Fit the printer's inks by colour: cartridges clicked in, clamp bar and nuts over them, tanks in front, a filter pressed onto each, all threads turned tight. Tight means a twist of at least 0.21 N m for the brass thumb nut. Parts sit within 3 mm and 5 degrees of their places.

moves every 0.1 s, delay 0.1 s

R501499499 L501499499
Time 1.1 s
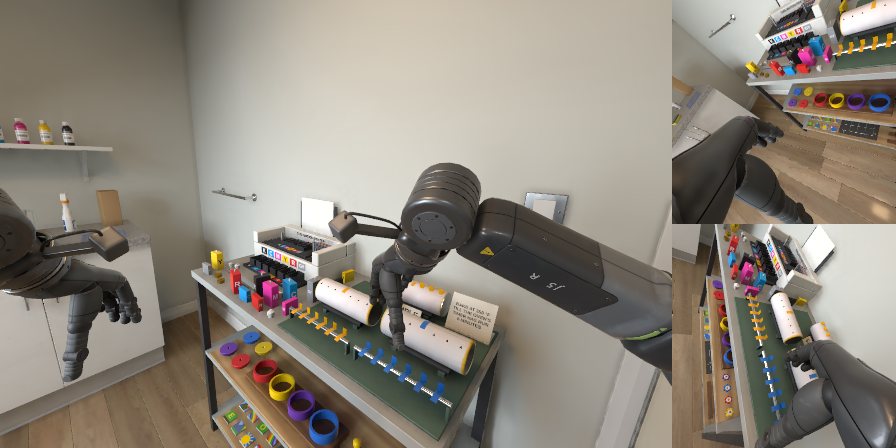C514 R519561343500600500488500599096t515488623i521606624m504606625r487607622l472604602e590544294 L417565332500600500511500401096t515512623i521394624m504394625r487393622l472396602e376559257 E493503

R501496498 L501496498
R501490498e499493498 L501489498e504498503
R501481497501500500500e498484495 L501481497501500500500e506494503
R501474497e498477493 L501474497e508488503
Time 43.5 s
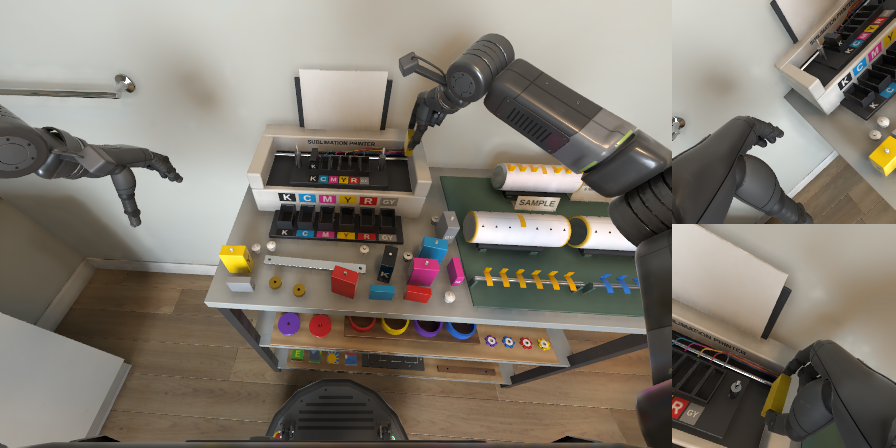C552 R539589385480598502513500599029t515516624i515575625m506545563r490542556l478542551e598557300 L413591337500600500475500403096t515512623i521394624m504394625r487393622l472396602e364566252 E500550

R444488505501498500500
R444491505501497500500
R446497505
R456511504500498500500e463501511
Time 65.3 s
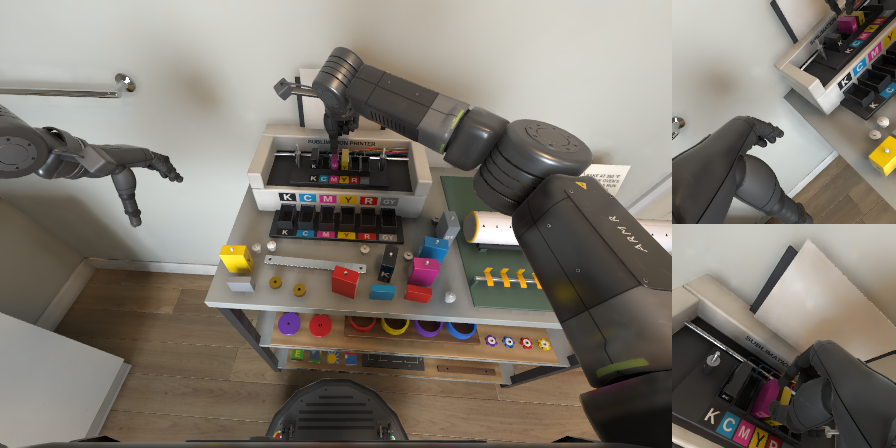C552 R498597388500600500507500600009t515529624i515563626m507544574r490540566l479539560e558554313 L413591337500600500475500403096t515512623i521394624m504394625r487393622l472396602e365566252 E500550

R501501499t500501500i500498500m499500500r500500501
Rt500505499i501494499r500501500
R502500499t502517494i503485494m500500498r500500498l501500498
R501501499t500501500i500499500m501500500r500500499l501500500
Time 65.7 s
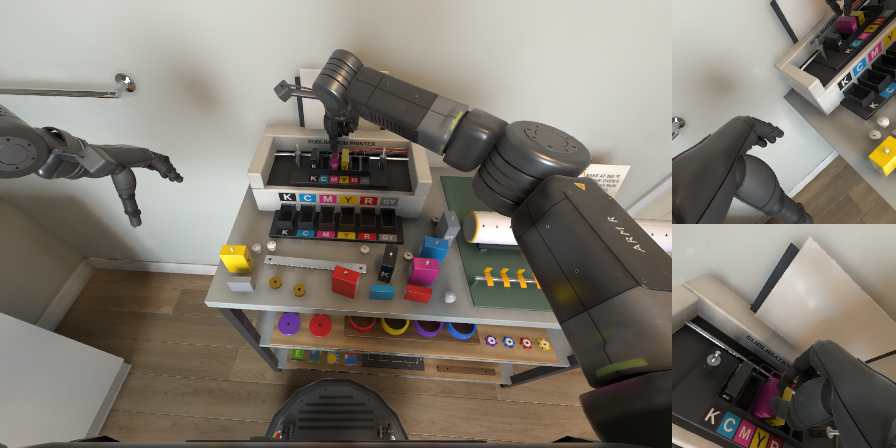C552 R498598388500600500507500600000t516535623i516556625m506544574r490541566l478539559e558555313 L413591337500600500475500403096t515512623i521394624m504394625r487393622l472396602e365566252 E500550

R501501499t499495502i498508502r500500501l500500501
R501501499i498510502m500500501
R501501499i499506501r500500501l500500501
R501501499
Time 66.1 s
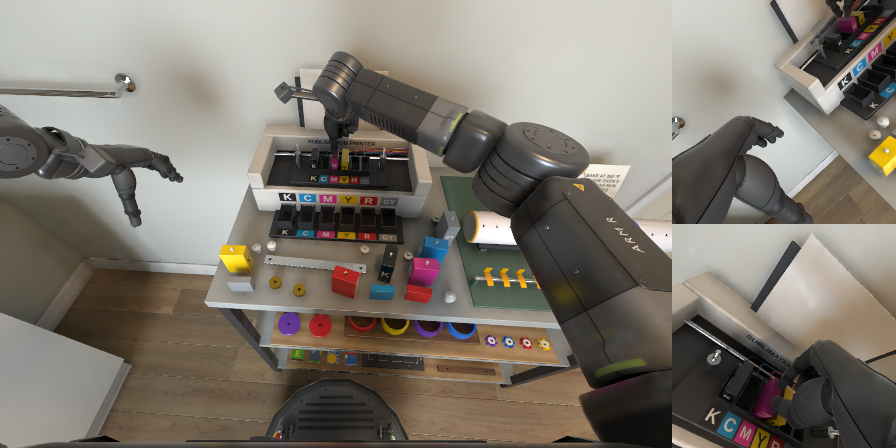C552 R498599389500600500507500600003t515534624i516560625m507544574r490541566l478539560e558555313 L413591337500600500475500403096t515512623i521394624m504394625r487393622l472396602e365566252 E500550

R501502499
R501503499
R502505499
R502506499
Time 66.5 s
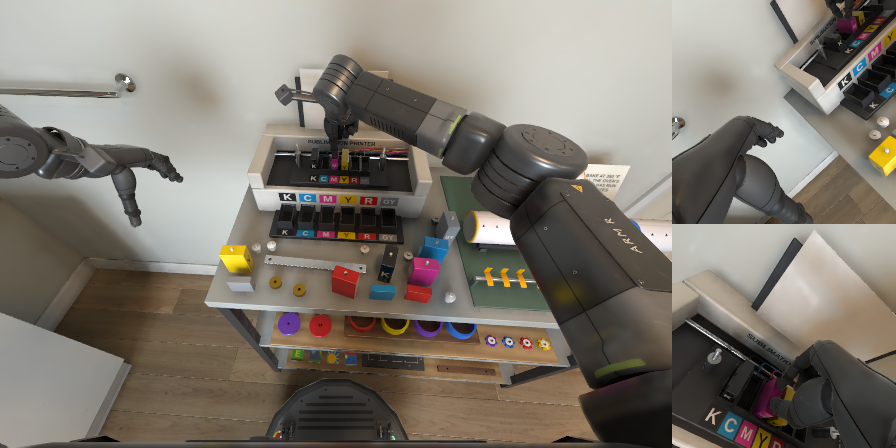C552 R498600389500600500507500600004t515533625i516560625m506544574r490540566l479539560e558556313 L413591337500600500475500403096t515512623i521394624m504394625r487393622l472396602e365566252 E500550

R502508499
R502511499i499501501
R502513499
R503515499t500501499
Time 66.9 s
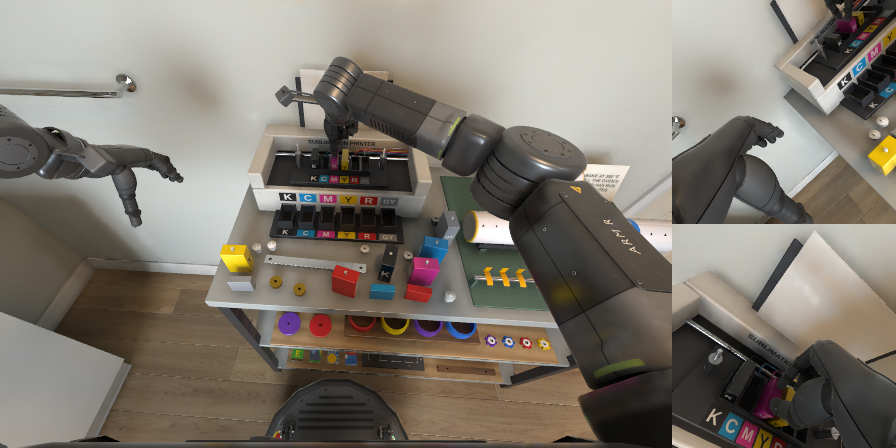C551 R497600389500600501507499600004t515532625i516560625m506544574r490540566l479539560e558556314 L413591338500600501475501403096t515512623i521394624m504394625r487393622l472396602e365567253 E500550

R504517499499501499500
R505519499
R505520499
R503519499i499502500
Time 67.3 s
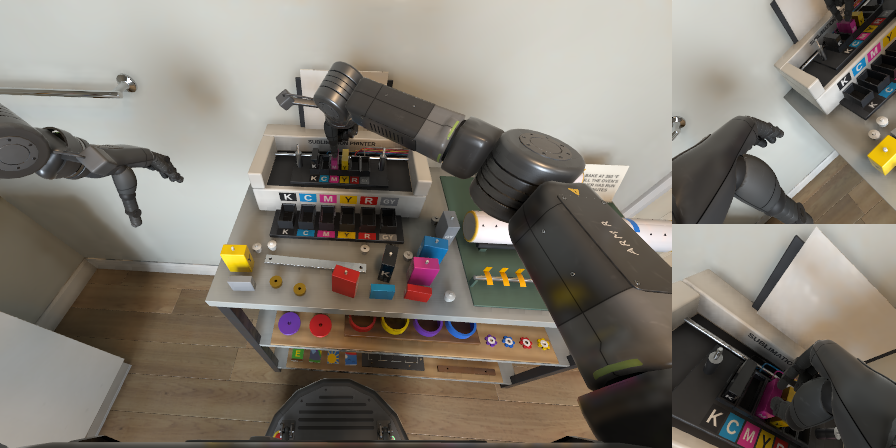C551 R498602390500600502507498600004t515533624i516560626m506544574r490540566l479539560e558557314 L413591338500600501475501403096t515512623i521394624m504394625r487393622l472396602e365567253 E500550

R503522499
R503524499
R504526499i500499500
R501502503500500500500t501507498i501491497m500500498r500500498l500500499
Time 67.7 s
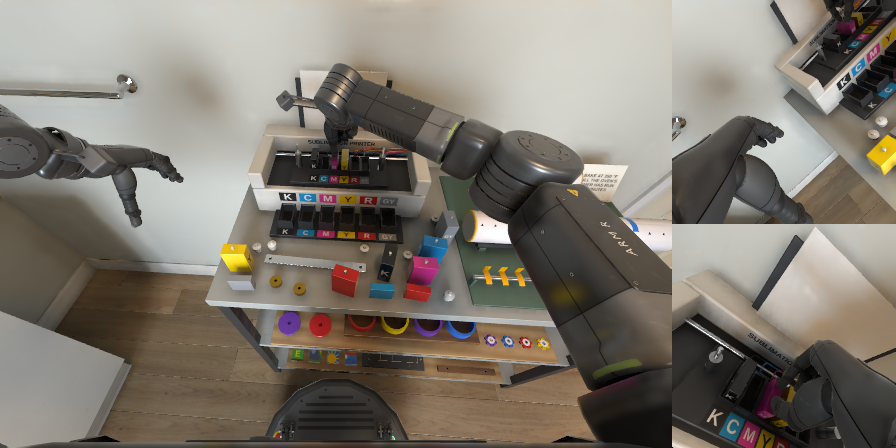C551 R497602390499600503507497600004t515534623i516560625m506544574r490540566l479539560e558558315 L413591338500600501475501403096t515512623i521394624m504394625r487393622l472396602e365567254 E500550

Rt502516495i503482493m500500497r500500497l500500497
Rt503523491i505476489m500500497l501500497
Rt502517493i503484492m500500497r500500497
Ri502486494m500500497r500500497l501501498
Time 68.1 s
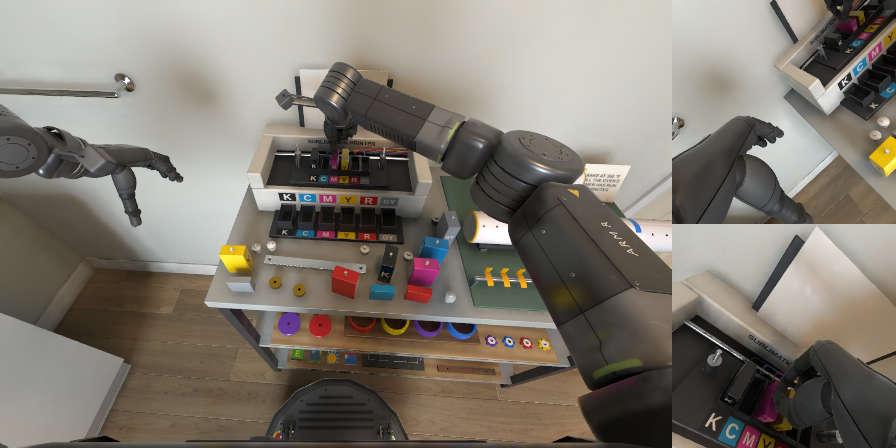C552 R497602390499600502507498600000t515541621i517550622m506544571r490540563l479539557e558558313 L413591337500600500475500403096t515512623i521394624m504394625r487393622l472396602e365567252 E500550

Rm500500497l501500498
R502499499t500489503i497512503m500500504r500500502l500500502
R501492499500498500500t499483503i492519503r500499503l500500502
R501483498500496499500t499478503i493523503m500500505l500500502
